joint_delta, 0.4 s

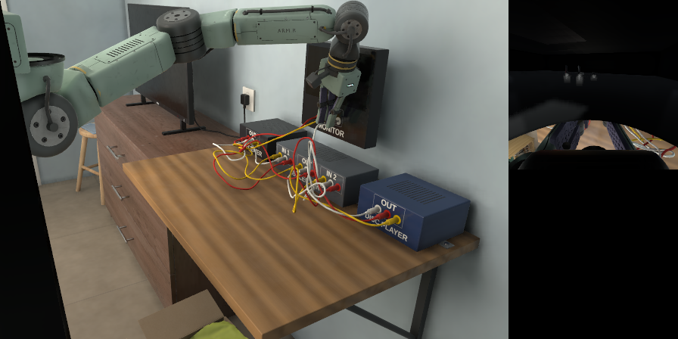R joints -21 110 94 68 -90 -102 -41, 860 -72 189, 16 34 -93, -3 -94 -34, 11. Torso joints 618. Base. Camera 148 -783 458, 53 76 -38, 83 -56 2

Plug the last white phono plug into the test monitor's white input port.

R499498499498510513504490 B500500500
